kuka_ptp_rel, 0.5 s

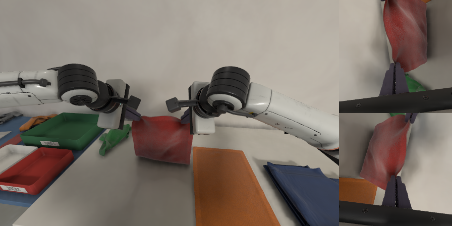R joints 89 29 -67 109 -129 88 159, 584 -54 1084, 75 18 -64, 65 0 76, 3. L joints 119 41 -104 109 69 -60 -22, 607 122 1085, 74 -18 -64, -64 8 -76, 3. Torso joints 314. Base. Head 0 26. Camera 162 0 1315, 90 0 -44, 0 -100 0

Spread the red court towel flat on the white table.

R: PTP_REL {A1 -3.17, A2 0.64, A3 -1.08, A4 6.12, A5 -0.37, A6 2.54, A7 5.07}
R: GRIP(2.1)
L: PTP_REL {A1 -0.65, A2 2.81, A3 -2.16, A4 7.36, A5 -2.15, A6 -0.80, A7 4.85}
